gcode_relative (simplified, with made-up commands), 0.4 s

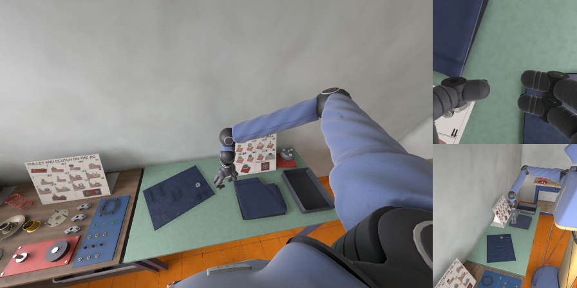R 584 -225 932, -2 0 -100, -21 98 1, 32, tips 0 -28 159, 15 27 161, -15 26 160. Base. Camera 136 -31 1735, 69 -21 -69, -29 -96 0

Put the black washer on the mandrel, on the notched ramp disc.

G91 G1 X-5.3 Y92.8 Z-23.7 A-0.3 B0.2 C0.5 S32.3
